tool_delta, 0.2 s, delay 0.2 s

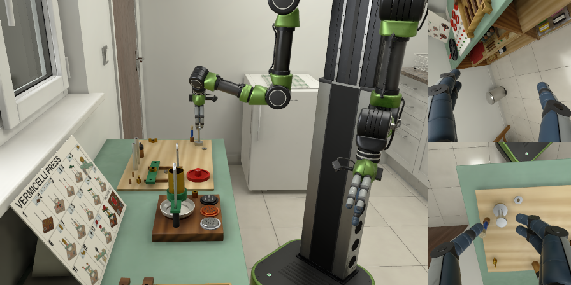R -64 561 1661, 1 100 -2, 7 -2 -100, 55, tips 0 -37 145, 12 36 147, -12 36 147. L 364 515 820, -34 70 -63, 33 71 62, 126, tips 0 75 145, 12 -74 147, -12 -74 147. Base. Camera 683, 0 37 93, 100 -1 0

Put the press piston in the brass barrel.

R498502520500499500485t500508500i500492500m500492500 L500500500m500499500 B500500500
